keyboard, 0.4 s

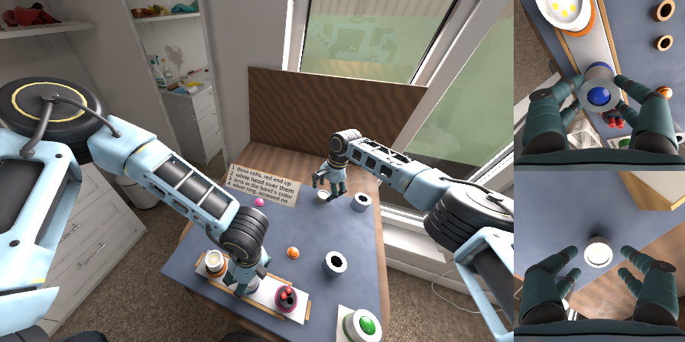R 259 529 443, 0 100 0, -46 0 89, 57, tips 19 -36 131, 19 37 131, -19 37 131, -19 -37 131. L -21 509 148, 0 100 0, 67 0 74, 39, tips 19 27 130, 19 -28 131, -19 -27 131, -19 27 131. Base. Camera 597, 0 69 72, 100 0 0

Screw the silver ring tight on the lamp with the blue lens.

L> e52 x15
